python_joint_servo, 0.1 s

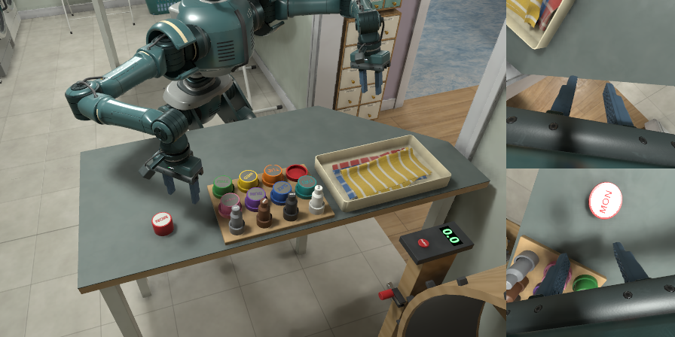R joints 87 85 -80 96 -90 97 -93, 391 -504 96, 0 -1 -100, -97 -23 0, 64. L joints 95 36 -82 91 83 -92 -38, 544 159 144, 24 -1 -97, -97 5 -25, 39. Torso joints 292. Base. Camera 1006 -916 822, -50 55 -67, 75 66 -2
right.servo_j([1.515, 1.491, -1.394, 1.673, -1.571, 1.694, -1.624])
right.gripper.move(0.064)
left.servo_j([1.653, 0.627, -1.437, 1.594, 1.445, -1.598, -0.667])
left.gripper.move(0.039)
torso.move(0.292)
base.move(0.000, 0.000, 0.000)

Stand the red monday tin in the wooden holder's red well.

right.servo_j([1.498, 1.538, -1.388, 1.619, -1.579, 1.683, -1.725])
